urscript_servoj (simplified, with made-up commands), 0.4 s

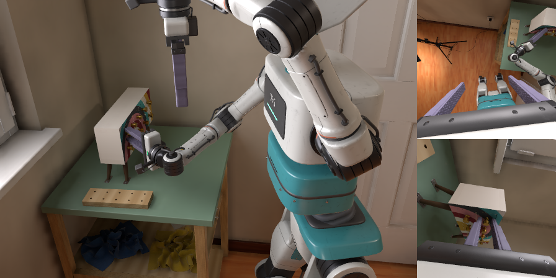R joints 32 32 -58 94 -46 -105 3, 555 -384 947, 57 -82 0, 0 0 100, 28. L joints 152 9 -114 75 -29 99 -123, 372 28 1275, 0 0 -100, 0 -100 0, 128. Torso joints 378. Base. Camera 386 891 1630, -7 -87 -49, -99 10 -4
right: servoj([0.5581, 0.5513, -1.0161, 1.6353, -0.8072, -1.8278, 0.0524])
right: rq_move(200)
left: servoj([2.6475, 0.1501, -1.9983, 1.3057, -0.5134, 1.7239, -2.1442])
left: rq_move(0)
set_torso([0.378])
set_base([0.000, 0.000, 0.0000])

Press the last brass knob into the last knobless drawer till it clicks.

right: servoj([0.4503, 0.5435, -0.9408, 1.7493, -0.9047, -1.8499, -0.0212])
left: servoj([2.6481, 0.1498, -1.9981, 1.3044, -0.5131, 1.7254, -2.1445])
set_base([0.000, 0.000, 0.0002])
